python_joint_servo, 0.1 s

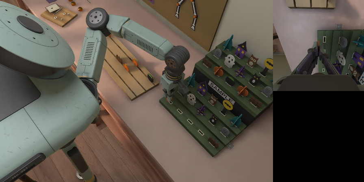R joints -46 109 75 125 65 91 13, 569 -130 908, 0 1 -100, 100 -8 -1, 2. Torso joints 589. Base. Camera 73 -475 1800, 37 42 -83, 75 -66 1
arm.servo_j([-0.805, 1.910, 1.310, 2.177, 1.142, 1.589, 0.234])
arm.gripper.move(0.002)
torso.move(0.589)
base.move(0.000, 0.000, 0.000)

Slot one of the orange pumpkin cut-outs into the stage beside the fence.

arm.servo_j([-0.636, 1.892, 1.339, 2.101, 1.176, 1.599, 0.145])
arm.gripper.move(0.000)
